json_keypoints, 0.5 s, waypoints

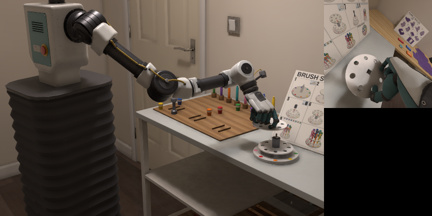R 425 -660 109, 4 5 -100, -13 -99 -5, 31, tips 16 16 110, 16 79 109, 6 45 63, -10 43 56, -22 42 51. Base. Camera -869 -1440 691, 66 68 -32, 71 -71 -3
{"arm": {"points": [420.3, -665.7, 229.0, 427.9, -634.9, 110.5, 421.4, -685.5, 107.9], "thumb": [16.1, 15.7, 109.6], "index": [15.6, 78.6, 108.8], "middle": [6.2, 45.0, 62.6], "ring": [-10.4, 42.7, 56.2], "little": [-22.0, 42.0, 50.9]}, "base": [0.0, 0.0, 0.000]}

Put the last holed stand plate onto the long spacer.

{"arm": {"points": [402.3, -704.8, 213.4, 411.6, -682.2, 94.5, 403.0, -717.4, 92.7], "thumb": [18.0, 41.0, 100.7], "index": [19.8, 54.8, 98.7], "middle": [6.2, 44.5, 62.9], "ring": [-10.6, 43.0, 56.1], "little": [-21.3, 41.1, 51.5]}, "base": [-0.1, 0.1, 0.000]}
